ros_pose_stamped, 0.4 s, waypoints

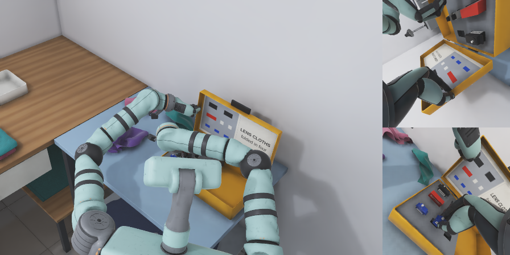R 580 94 890, 0 0 -100, 90 -43 0, 7, tips 12 28 104, 16 47 105, 4 48 105. L 767 95 982, 85 -41 -34, 44 90 0, 0, tips 13 -32 104, 14 -42 105, 6 -37 54. Base. Camera -405 -141 1910, 74 16 -65, 26 -96 6
right_pose: {position: {x: 0.5800, y: 0.0939, z: 0.8897}, orientation: {x: 0.846, y: 0.533, z: 0.001, w: 0.001}}
right_gripper: {position: 0.0067}
right_thumb: {thumb_x: 0.0119, thumb_y: 0.0282, thumb_z: 0.1043}
right_index: {index_x: 0.0164, index_y: 0.0472, index_z: 0.1052}
right_middle: {middle_x: 0.0036, middle_y: 0.0477, middle_z: 0.1050}
left_pose: {position: {x: 0.7670, y: 0.0946, z: 0.9822}, orientation: {x: 0.182, y: 0.797, z: -0.130, w: 0.561}}
left_gripper: {position: 0.0000}
left_thumb: {thumb_x: 0.0130, thumb_y: -0.0319, thumb_z: 0.1038}
left_index: {index_x: 0.0142, index_y: -0.0416, index_z: 0.1050}
left_middle: {middle_x: 0.0055, middle_y: -0.0370, middle_z: 0.0536}
base: {forward: 0.0000, left: 0.0000, turn_left: 0.000}

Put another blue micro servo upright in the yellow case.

right_pose: {position: {x: 0.5819, y: 0.0949, z: 0.8876}, orientation: {x: 0.848, y: 0.530, z: 0.010, w: 0.002}}
right_gripper: {position: 0.0000}
right_thumb: {thumb_x: 0.0129, thumb_y: 0.0474, thumb_z: 0.0973}
right_index: {index_x: 0.0165, index_y: 0.0345, index_z: 0.0995}
right_middle: {middle_x: 0.0039, middle_y: 0.0410, middle_z: 0.1020}
left_pose: {position: {x: 0.7671, y: 0.0956, z: 0.9823}, orientation: {x: 0.182, y: 0.797, z: -0.129, w: 0.562}}
left_thumb: {thumb_x: 0.0150, thumb_y: -0.0502, thumb_z: 0.0960}
left_index: {index_x: 0.0181, index_y: -0.0224, index_z: 0.0953}
left_middle: {middle_x: 0.0055, middle_y: -0.0370, middle_z: 0.0535}
